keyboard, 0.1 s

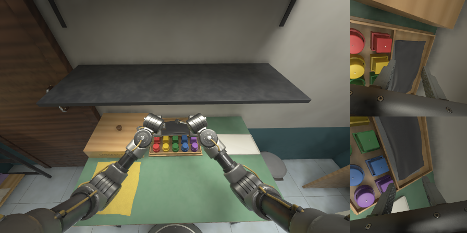R 95 608 498, 0 82 57, 0 -57 82, 53. L -94 609 497, 0 83 56, 0 -56 83, 52. Base. Head 0 46. Camera 1515, 0 72 70, 100 0 0

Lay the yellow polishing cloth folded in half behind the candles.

B -3 0 0.9
